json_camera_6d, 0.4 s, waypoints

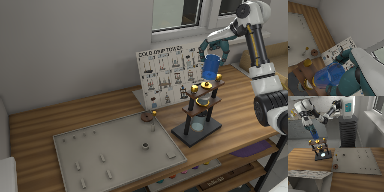R 262 -138 958, -3 80 60, -87 -31 37, 53, tips 15 12 124, 24 80 125, 7 80 125, -10 43 56, -22 42 51. Base. Camera 825, 4 -80 -60
{"arm": {"position": [0.262, -0.138, 0.958], "rotation": [-0.483, 0.514, -0.709, -0.875, -0.314, 0.369], "gripper": 0.053, "thumb": [0.015, 0.012, 0.124], "index": [0.024, 0.080, 0.125], "middle": [0.007, 0.080, 0.125], "ring": [-0.010, 0.043, 0.056], "little": [-0.022, 0.042, 0.051]}, "base": [0.000, 0.000, 0.000]}

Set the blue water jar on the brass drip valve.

{"arm": {"position": [0.260, -0.119, 0.973], "rotation": [-0.480, 0.526, -0.703, -0.877, -0.311, 0.366], "gripper": 0.039, "thumb": [0.016, 0.027, 0.122], "index": [0.023, 0.072, 0.124], "middle": [0.006, 0.073, 0.124], "ring": [-0.011, 0.043, 0.056], "little": [-0.021, 0.042, 0.051]}, "base": [0.000, 0.000, 0.000]}
